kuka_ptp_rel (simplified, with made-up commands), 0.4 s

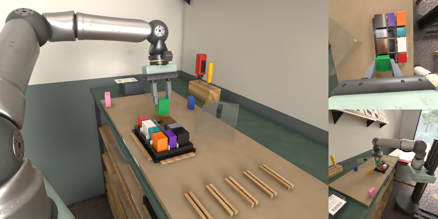R joints -64 66 -87 94 54 84 83, 542 114 136, -7 -20 -98, -94 34 0, 39. Torso joints 514. Base. Camera 37 -386 401, 66 64 -39, 70 -71 1

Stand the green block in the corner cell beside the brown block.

PTP_REL {A1 0.54, A2 1.33, A3 2.23, A4 0.71, A5 1.27, A6 -1.85, A7 0.02}
GRIP(0.0)
